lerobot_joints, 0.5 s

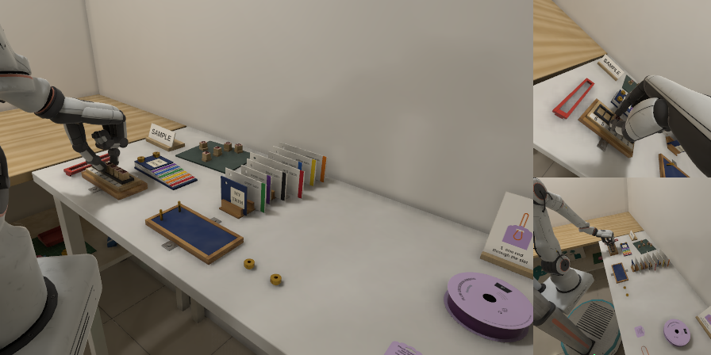R joints -10 9 135 -95 45 111, 555 -58 57, 9 -18 -98, 72 -67 19, 0, tips 31 50 177, 29 83 180, 8 57 91, -14 53 84, -30 53 77. Torso joints 523. Base. Camera -332 -272 444, 88 -17 -44, -17 -98 4
{"j1.pos": -9.7, "j2.pos": 8.7, "j3.pos": 135.0, "j4.pos": -95.5, "j5.pos": 45.4, "j6.pos": 110.9, "grip.pos": 0, "thumb_x.pos": 31.2, "thumb_y.pos": 49.9, "thumb_z.pos": 176.5, "index_x.pos": 29.3, "index_y.pos": 82.9, "index_z.pos": 179.9, "middle_x.pos": 7.6, "middle_y.pos": 57.4, "middle_z.pos": 90.8, "ring_x.pos": -13.7, "ring_y.pos": 53.3, "ring_z.pos": 83.6, "little_x.pos": -30.2, "little_y.pos": 53.4, "little_z.pos": 77.2, "t1.pos": 523.1, "forward.pos": 0.0, "left.pos": 0.0, "turn_left.pos": 0.0}

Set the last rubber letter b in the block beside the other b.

{"j1.pos": -5.9, "j2.pos": 7.2, "j3.pos": 136.0, "j4.pos": -93.6, "j5.pos": 38.1, "j6.pos": 112.6, "grip.pos": 0, "thumb_x.pos": 27.7, "thumb_y.pos": 48.8, "thumb_z.pos": 177.5, "index_x.pos": 29.0, "index_y.pos": 77.5, "index_z.pos": 178.4, "middle_x.pos": 7.7, "middle_y.pos": 57.5, "middle_z.pos": 90.7, "ring_x.pos": -14.1, "ring_y.pos": 53.3, "ring_z.pos": 83.0, "little_x.pos": -29.4, "little_y.pos": 53.4, "little_z.pos": 77.5, "t1.pos": 523.0, "forward.pos": 0.0, "left.pos": 0.1, "turn_left.pos": 0.0}
